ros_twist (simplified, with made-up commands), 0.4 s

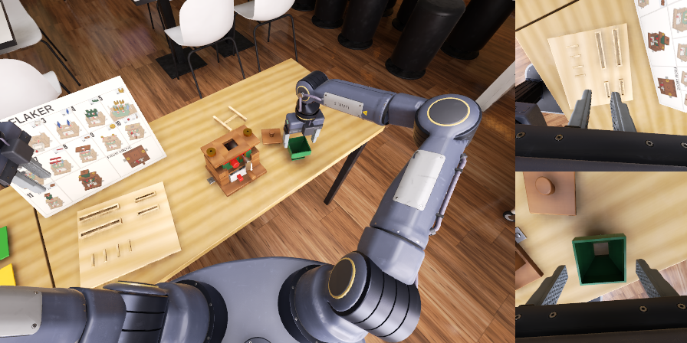R 555 -212 91, 0 0 -100, 12 -99 0, 92. L 345 423 297, 0 -1 -100, 100 5 0, 25. Base. Camera 42 -7 733, 53 -6 -84, -11 -99 0

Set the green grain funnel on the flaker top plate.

right_twist: {linear: {x: 0.006, y: 0.001, z: -0.054}, angular: {x: -0.02, y: 0.00, z: 0.00}}
right_gripper: {position: 0.092}
left_twist: {linear: {x: 0.000, y: 0.000, z: 0.000}, angular: {x: 0.00, y: 0.00, z: 0.00}}
left_gripper: {position: 0.025}
cmd_vel: {linear: {x: 0.000, y: 0.000}, angular: {z: 0.000}}
